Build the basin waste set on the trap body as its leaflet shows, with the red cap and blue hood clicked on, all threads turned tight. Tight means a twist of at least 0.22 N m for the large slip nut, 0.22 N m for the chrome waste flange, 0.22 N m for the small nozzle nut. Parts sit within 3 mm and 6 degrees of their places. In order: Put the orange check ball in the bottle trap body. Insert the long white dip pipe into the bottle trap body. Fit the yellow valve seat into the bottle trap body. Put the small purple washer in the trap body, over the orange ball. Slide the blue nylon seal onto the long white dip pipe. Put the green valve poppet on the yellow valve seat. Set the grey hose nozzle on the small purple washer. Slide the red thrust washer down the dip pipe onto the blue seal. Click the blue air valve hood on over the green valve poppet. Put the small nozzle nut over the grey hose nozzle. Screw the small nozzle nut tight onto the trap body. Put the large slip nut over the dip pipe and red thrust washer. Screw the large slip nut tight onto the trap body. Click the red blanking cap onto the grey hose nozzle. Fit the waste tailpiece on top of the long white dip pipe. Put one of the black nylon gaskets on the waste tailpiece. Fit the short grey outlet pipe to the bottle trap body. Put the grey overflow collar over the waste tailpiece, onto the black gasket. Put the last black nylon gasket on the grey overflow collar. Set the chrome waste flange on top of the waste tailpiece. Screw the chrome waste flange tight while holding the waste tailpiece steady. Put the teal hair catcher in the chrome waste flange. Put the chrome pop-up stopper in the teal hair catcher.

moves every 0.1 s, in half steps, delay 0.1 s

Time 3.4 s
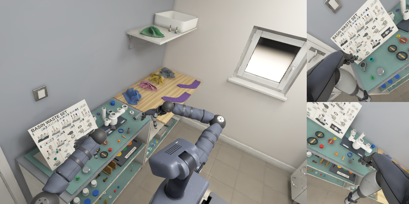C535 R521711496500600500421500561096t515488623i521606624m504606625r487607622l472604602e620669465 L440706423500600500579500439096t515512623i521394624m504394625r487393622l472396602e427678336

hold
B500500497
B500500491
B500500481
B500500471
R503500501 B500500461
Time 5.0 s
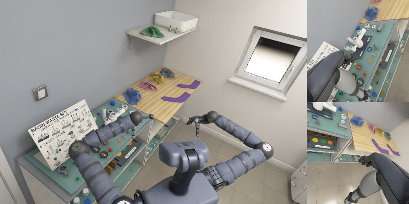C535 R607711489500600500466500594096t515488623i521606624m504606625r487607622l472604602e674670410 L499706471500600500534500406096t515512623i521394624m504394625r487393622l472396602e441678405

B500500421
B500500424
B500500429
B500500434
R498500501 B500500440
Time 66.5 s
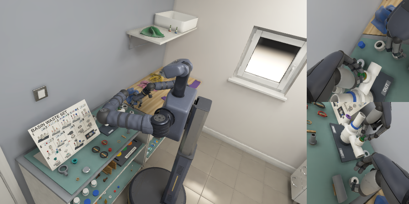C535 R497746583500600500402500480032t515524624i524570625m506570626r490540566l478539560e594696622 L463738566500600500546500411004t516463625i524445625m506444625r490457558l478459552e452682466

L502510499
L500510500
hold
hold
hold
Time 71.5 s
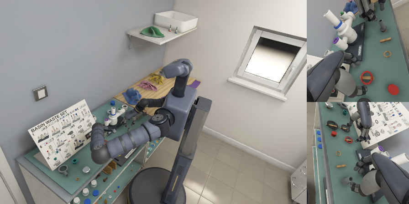C535 R487755532500600500405500470032t515524624i524570625m506570626r490540566l478539560e562733595 L446761498500600500495500400058t515490624i524417626m506417625r490460566l478461559e461686402

R501544502500500500500i500499500
R500538500t500502500i500498500m500498500
R500528500t500504499m500497499r500500499
R502518499t500503500i500497500m500496500r500501500
R502508499t500504500i500496500m500495500r500500501
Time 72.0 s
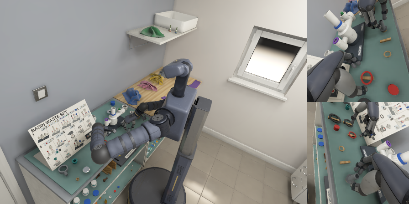C535 R487764532500600500405500470025t515527624i524568625m506567625r490540566l478539560e566734595 L446761499500600500495500400058t515490624i524417626m506417625r490460566l478461559e461686402

R500502500500498500500i500496500m500495500r500500501
Rt500503500i500495500m500495500
R500498500500502500500t500503500i500495500m500495500
Rt500503500i500495500m500495500
Rt500503500i500495500m500495500
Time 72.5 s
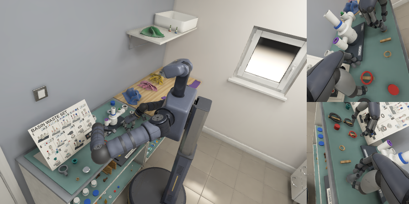C535 R487764532500600500404500471013t516531624i524561625m506559626r490540566l478539560e566734594 L446761499500600500495500400058t515490624i524417626m506417625r490460566l478461559e461686402

Rt499504500i500495500m500495500
Rt499499500i500495500m500500499
Rt500503499i500499499m500498498r500500499
Rt501508498i499498499m500496498r500500498l501500498
Rt501510498r500500497
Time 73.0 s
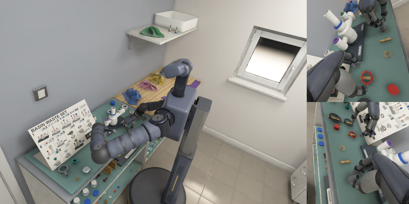C535 R487764532500600500404500471011t515531624i524558625m506557625r490540566l479539559e566734594 L446761498500600500495500400058t515490624i524417626m506417625r490460566l478461559e461686402

Rt501509498i499497499r500500497l501500497
Ri499496498m500495498r500500497
Ri499495498r500500497l500500498
R500490500r500500497l500500498
R500480500r500500497l500500498
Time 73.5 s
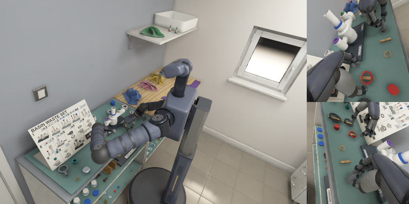C535 R487763532500600500404500471009t516533624i524558625m507557625r490540561l479540555e566734595 L446761499500600500495500400058t515490624i524417626m506417625r490460566l478461559e461686402

R499468498t501509497r500500497l500501498
R497458497m499495498l500501498
R484446494r500501498l500501498
R468436493l500501498
R448428491r500501498
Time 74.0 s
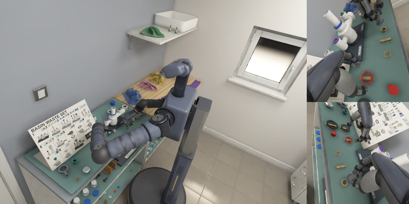C535 R484751531500600500404500471009t516533624i524558625m506556625r490541558l478541552e557733593 L446761499500600500495500400058t515490624i524417626m506417625r490460566l478461559e461686402

R426424492r499501499l500501499
R411426497r499501499
R402434503
R399446509
R400458513t500510497i499495498r500502499
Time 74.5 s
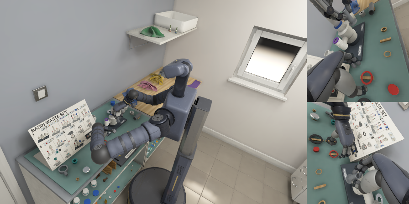C535 R459733531501600500404501471009t516533624i524558625m506556625r490542556l478542551e531725587 L446761498500600500495500400058t515490624i524417626m506417625r490460566l478461559e461686402

R413476516t500511497m500494498
R428494515
R455514512t501511497
R479526507
R493520503
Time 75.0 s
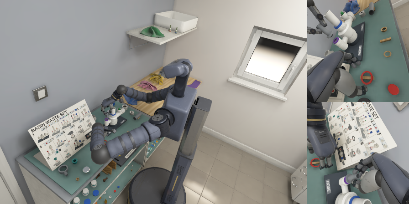C535 R443732534501600500404501471009t515533624i524558625m506556626r490543556l478542551e522720584 L446761498500600500495500400058t515490624i524417626m506417625r490460566l478461559e461686402

R498508501
hold
hold
R500504504
R497506508
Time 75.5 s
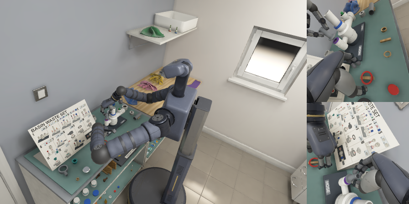C535 R443733534500600500404500471009t515533624i524558625m506556626r490543556l478542551e523721584 L446761498500600500495500400058t515490624i524417626m506417625r490460566l478461559e461686402

R498508505
R500508500
R500512500
R500514500
R501510502
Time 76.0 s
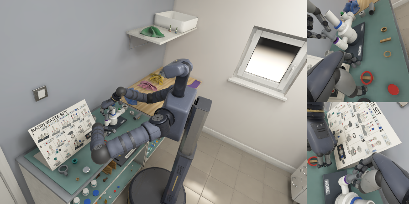C535 R442736534500600500404500471009t515533624i524558625m506556626r490543556l478542551e524722584 L446761498500600500495500400058t515490624i524417626m506417625r490460566l478461559e461686402

hold
hold
hold
hold
R500502500t501509497i499496499 L500522500
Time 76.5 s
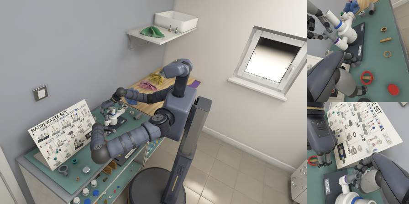C535 R442737535500600500404500471009t515533624i524558625m506556626r490543556l478542551e524722584 L446761498500600500495500400058t515490624i524417626m506417625r490460566l478461559e461686402

Rt501506498i500497499m500496498 L500542500t500498500
R500502500t500502500i500499500m500499500 L502546499t500499500i500501500m500501500
R500502500500502500500t500499500i500501500m500501500 L500538500t500498500i500503500m500502500
Rt500498500i500502500m500502500 L500528500t501495500i499502500r500500499
R502496499500502500500t500497500i500503500m500504500 L500516500t500497500i500503500m500503500r500499500
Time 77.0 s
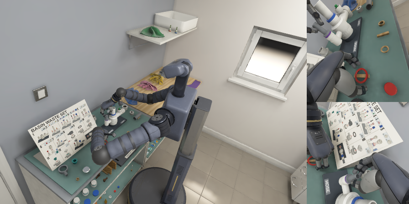C535 R442737535500600500404500471012t516531624i524559625m506557626r490543556l478542551e525722584 L446771498500600500495500400054t515487624i524419626m506418625r490460566l478461559e461691405

R502478499t500496500i500504500m500505500 L500506500498498501500t500490500i500510500m500511500
R501456502i500504500m500507500r500498504l501498502e482478508 L500502500t500489500i500512500m500512500r500500501
R500438513t499490500i500512500m500513499l500499503 Lt500490500i500512500m500511500
R500432529t499483500i500519500m500519499r500498507l501498506 Lt500498499i500500499m500500499r500500499
R500444557500504500500i500517500m500517500r500500504l500499504 L499502498500502500500t500496499m500500499r500500497l501500497
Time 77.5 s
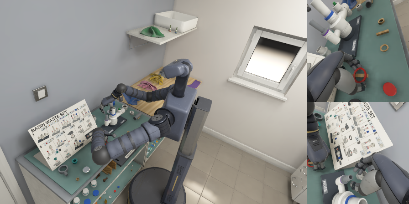C535 R442725538500600500404500472038t515520624i524573625m506573625r490541560l478540554e521717587 L446772498500600500496500400038t515481625i524428626m506427626r490460566l478461559e461692405

R498462587500508500500t500491500m500510500r500500504 Lt501495499
R498486611500510500500r500500502l500500502 L501500502t501493499i499503500m500504499r500500497
R499506623500512500500r500500502 Li499504500r500500497l500500498
R499522628500514500500r500500502 Lt500494499l500500498
R498532626500516500500l501500501 Li500503500r500499498
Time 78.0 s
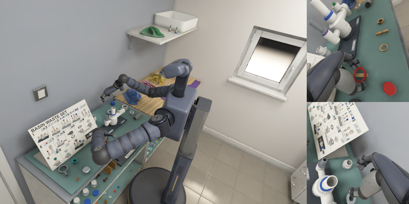C535 R442722567500600500402500482057t515511624i524582625m506583625r490541565l478540558e529713599 L446772498500600500495500400038t515480624i523427625m506426625r490460561l479461555e461692405

R498540622500516500500r500499501 Lr500499498l500499498
R498546620500516500500
R499552617500516500500l500500501 L500500500
R500556615501516502500
R499562613501514502500
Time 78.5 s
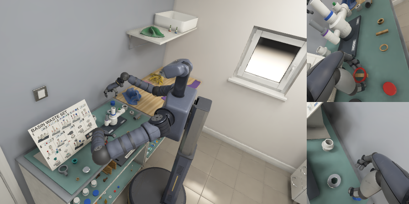C535 R441736600500600500400500497057t515511624i524582625m506583625r490540566l479539560e540714606 L446772498500600500495500400038t515480624i524427625m506426625r490459559l479460554e461692405

R498568606500512500500
R499570589502510499500
R498568569503506501500
R499560542
R499550518
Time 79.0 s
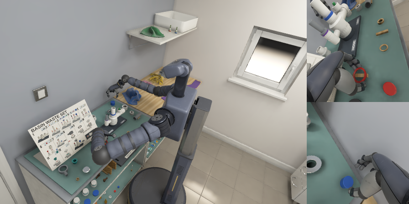C535 R441754622500600500400500504057t515511624i524582625m506583625r490540566l479539560e542715606 L446772498500600500495500400038t515480624i524427626m506426625r490459559l479460554e461692405

R499530503500502500500
hold
hold
hold
L500492500
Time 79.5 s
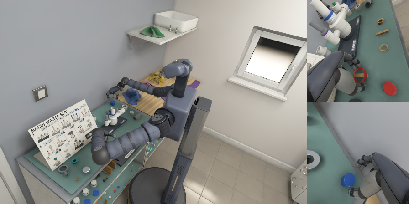C535 R440757622500600500400500505057t515511624i524582625m506583625r490540566l479539560e541716605 L446772498500600500495500400038t515480624i524427626m506426625r490459559l479460554e461692405

L500482500
L500468500500498500500
L501454502e498474490
L501432506500496500500e496468491
L502412514500492500500e495462489
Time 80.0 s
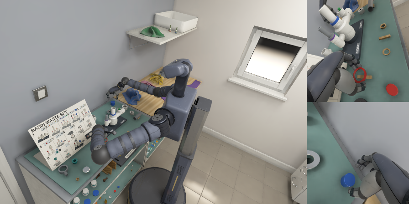C535 R440757622500600500400500505057t515511624i524582625m506583625r490540566l479539560e541716605 L446762499500600500497500400038t515480624i524427626m506426625r490459559l479460554e461687403

L507398530500488500500e489458501
L510390546500484500500
L512392565500482500500
L512400580499482498500
L514414593499482498500
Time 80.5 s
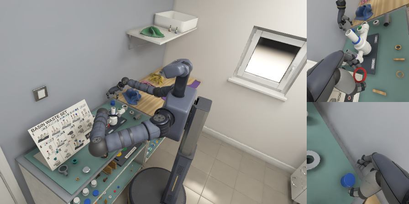C535 R440757622500600500400500505057t515511624i524582625m506583625r490540566l479539560e541716605 L448733513500600500512500401038t515480624i524427626m506426625r490459559l479460554e455677410

L515426601500482500500
L517442609500482500500e469470606
L516458612500484500500
L514482603500486500500
L510502585501490502500
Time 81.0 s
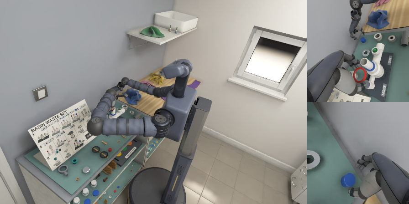C535 R440757622500600500400500505057t515511624i524582625m506583625r490540566l479539560e541717605 L452720542501600499527499404038t515480624i524427626m506426625r490459559l479460554e448671439

L506524552501494502500
L504534523
L500526504502498499500
L500510500
hold
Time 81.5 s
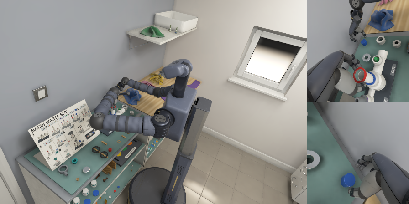C535 R440757622500600500400500505057t515511624i524582625m506583625r490540566l479539560e541717605 L452725549501600500530499405038t515480624i524427626m506426625r490459559l479460554e448674447

hold
L500506500
L500512500
L500514500
L500512500
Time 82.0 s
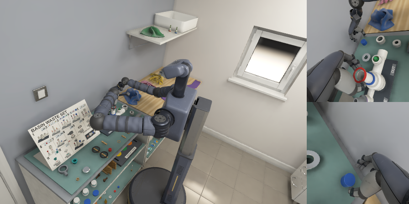C535 R440757622500600500400500505057t515511624i524582625m506583625r490540566l479539560e541717605 L453727550501600500530499405038t515480624i524427626m506426625r490459559l479460554e448676447

L500512500
L502512499
hold
L500502500
hold
